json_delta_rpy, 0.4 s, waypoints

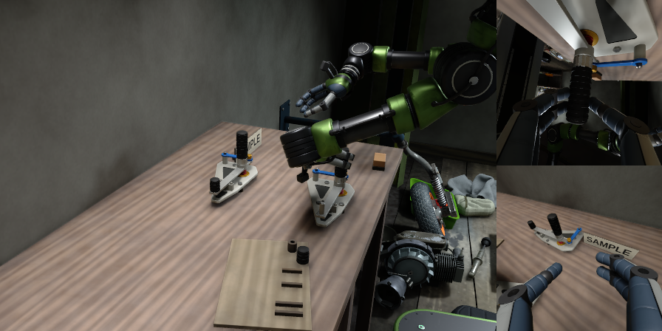R 578 -133 178, 75 33 -57, 40 -91 0, 49, tips 0 -34 145, 12 33 146, -12 33 146. L 455 67 122, -58 -69 -43, 78 -63 -3, 23, tips 0 20 144, 12 -20 147, -12 -20 147. Base. Camera 396 1188 596, 24 -88 -41, -97 -26 0

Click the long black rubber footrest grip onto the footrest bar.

{"right": {"position": {"x": -1.0, "y": -0.4, "z": 0.1}, "thumb": {"thumb_x": 0.0, "thumb_y": -0.6, "thumb_z": -0.1}, "index": {"index_x": 0.0, "index_y": 0.3, "index_z": 0.1}, "middle": {"middle_x": 0.0, "middle_y": 0.3, "middle_z": -0.1}}, "left": {"position": {"x": 2.9, "y": 6.3, "z": 29.4}, "rotation": {"roll": -0.5, "pitch": -8.5, "yaw": -1.6}, "grip": 0.25, "thumb": {"thumb_x": 0.0, "thumb_y": 4.6, "thumb_z": -0.6}, "index": {"index_x": 0.0, "index_y": -3.9, "index_z": -0.2}, "middle": {"middle_x": 0.0, "middle_y": -4.5, "middle_z": -0.6}}, "base": {"forward": 0.0, "left": -0.1, "turn_left": 0.0}}
